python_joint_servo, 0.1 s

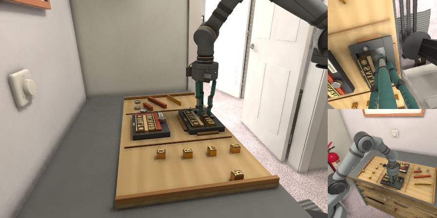R joints -5 25 43 102 -10 41 15, 577 -119 852, 0 0 -100, -73 -69 0, 31. Torso joints 755. Base. Camera 653 690 1182, 10 -92 -37, -100 -9 -3
arm.servo_j([-0.084, 0.438, 0.755, 1.774, -0.179, 0.714, 0.269])
arm.gripper.move(0.031)
torso.move(0.755)
base.move(0.000, 0.000, 0.000)

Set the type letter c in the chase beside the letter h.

arm.servo_j([-0.098, 0.441, 0.746, 1.793, -0.174, 0.703, 0.282])
arm.gripper.move(0.027)
